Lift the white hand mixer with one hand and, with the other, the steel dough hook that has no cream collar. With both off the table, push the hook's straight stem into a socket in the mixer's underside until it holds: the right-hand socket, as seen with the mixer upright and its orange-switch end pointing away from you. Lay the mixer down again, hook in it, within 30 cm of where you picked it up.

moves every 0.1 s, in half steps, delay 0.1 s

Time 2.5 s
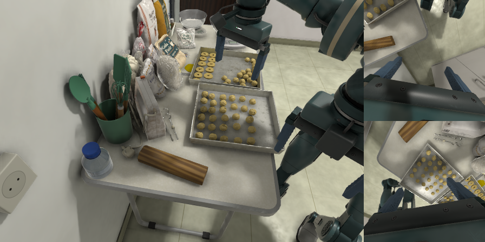C546 R535580379500600500432500573110e553540450 L555579301500600500568500427110e623537273

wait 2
R498502501500504500500
R495504504500512500500
R492506507497520499500e504510507
R490508507497526499500e505512509
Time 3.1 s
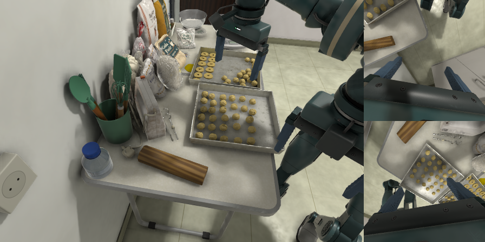C546 R534580379500600500436500577110e553541450 L555579301500600500568500427110e623537273

R488510508497532499500e502518508
R486514509497536499500e502522508
R483516507497542497500e500528506
R483518505497546497500e499526503
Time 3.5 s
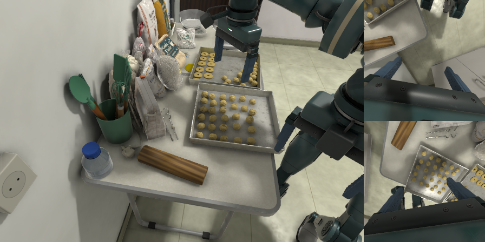C546 R532583381501600498456502590110e554544452 L555579301500600500568500427110e623537273

R482520502496550495500e496528499
R483524499496550495500e493528498
R484524495498550494500e492532494
R484524490501550496500e489532491
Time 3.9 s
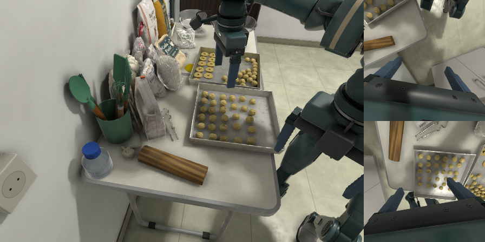C546 R528588381503600495490506599110e553550452 L555579301500600500568500427110e623537273

R486524488501550496500e486530488
R486522483501548497500e483530484
R486522481503546497500e483518480 Le501500502
R487518477504544499500e481510479
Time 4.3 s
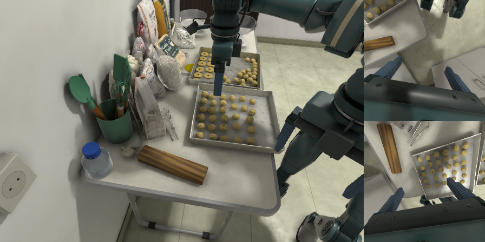C546 R525592378504600494525504597110e550557449 L555579301500600500568500427110e623537272

R485514478506546498500e478508477
R487512479506540500500e481506479
R488510483505532503500e483502480
R490506482503528503500e486498483
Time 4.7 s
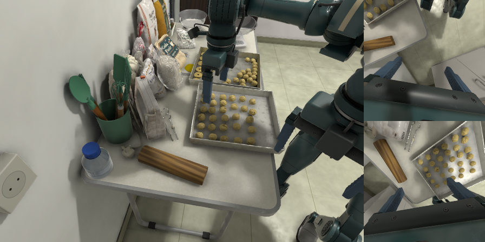C546 R522595374503600497552501586110e546559445 L555579301500600500568500427110e623537273

R491504484503524503500e487494485
R493504490505520503500
R494502494503514503500
R496500495503510501500
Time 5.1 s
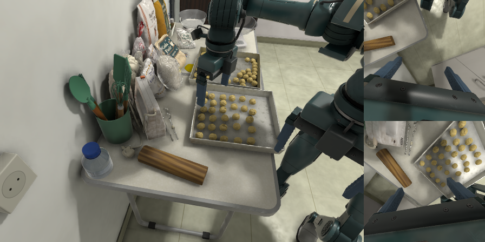C546 R521596371501600500565499576110e544558441 L555579301500600500568500427110e623537273

hold
hold
hold
R500500500500522500460
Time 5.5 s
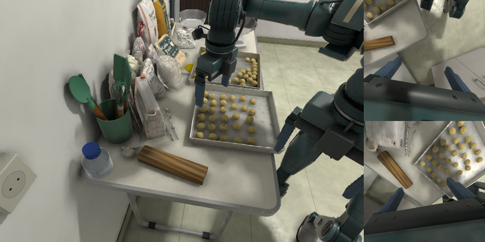C546 R520596371500600501568499574110e543559440 L555579301500600500568500427110e623537273

R500500500500548500460
R500500500500576500460
R500500500500596500460
R500500500500608500460
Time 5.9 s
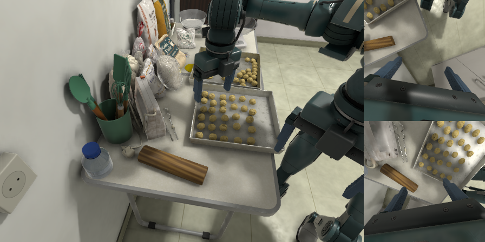C546 R520596371500600501591500542087e543559440 L555579301500600500568500427110e623537273

R500502500500610500460
R500502500500610500460e502496506
R500500500500610500460
R500498500500612500460
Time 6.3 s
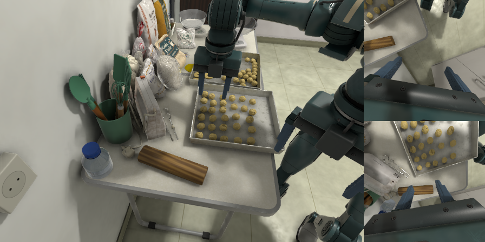C546 R520596371500600500594500466051e543559440 L555579301500600500568500427110e623537273

R500500500500612500467
R500500500500610500500
R500500500500610500500
R500500500500610500500
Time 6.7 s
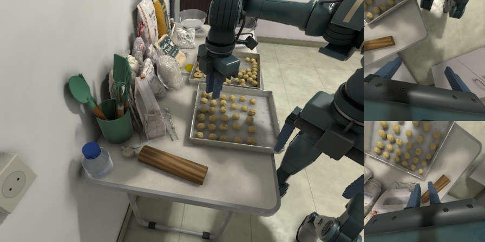C546 R520596371500600500542500409015e543558440 L555579301500600500568500427110e623537273

R500500500500612500500
R500500500499612498500
R500500500499606498500
R500500500500588500500e499492503
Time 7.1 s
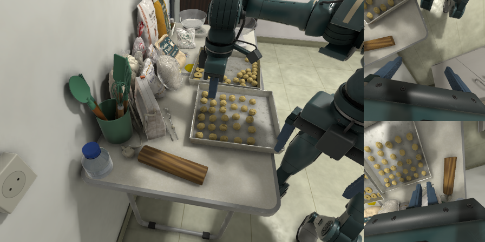C546 R520596371500600500465500406013e543559440 L555579301500600500568500427110e623537273

R500502500500566500500
R495506497503540501500
R489516497506520505500
R480532496511512509500
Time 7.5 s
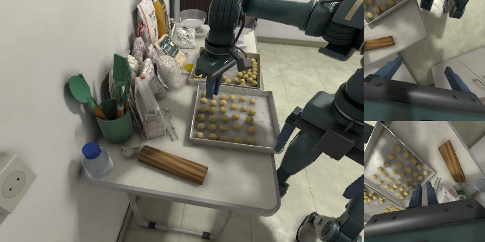C546 R520597370499600501430501429013e543558440 L555579301500600500568500427110e623537273

R471546494516514512500
R462558491521520512500
R457564488524524516500
R457568488524526518500
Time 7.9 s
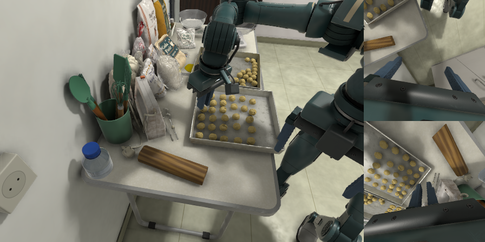C546 R513607369492599514422503438013e540561434 L555579301500600500568500427110e623537273

R457568490524526518500
R455568491524524518500
R455566491524522516500
R458560492519520515500
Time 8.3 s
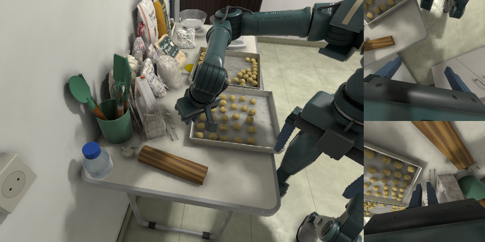C546 R504621367485593534412502453013e535567422 L555579301500600500568500427110e623537273

R458554494516516512500
R461544497509510508500
R466532500504504505500
R475522501501502502500
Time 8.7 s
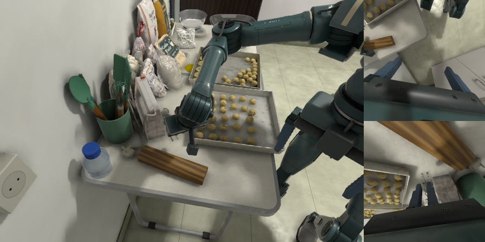C546 R496632366482588544407500463013e534573411 L555579301500600500568500427110e623537273

R484514501
R492506500500500500500
hold
hold
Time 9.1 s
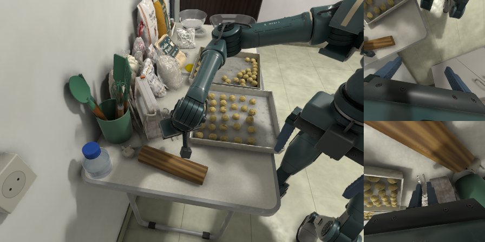C546 R493634366482588545407500463013e534574409 L555579301500600500568500427110e623537273

R499504503
R496512508
R493524517
R490532522
R489538524
